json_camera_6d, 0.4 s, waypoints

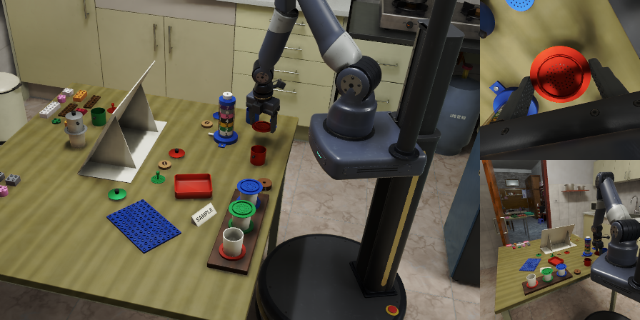R 81 -125 1887, 2 75 66, 83 35 -43, 76. Base. Camera 1813, 5 -82 -57
{"arm": {"position": [0.081, -0.125, 1.887], "rotation": [0.556, -0.556, 0.617, 0.831, 0.354, -0.430], "gripper": 0.076}, "base": [0.000, 0.000, 0.000]}

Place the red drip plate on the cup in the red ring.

{"arm": {"position": [0.073, -0.131, 1.795], "rotation": [0.442, -0.600, 0.666, 0.897, 0.292, -0.332], "gripper": 0.073}, "base": [0.000, 0.000, 0.000]}
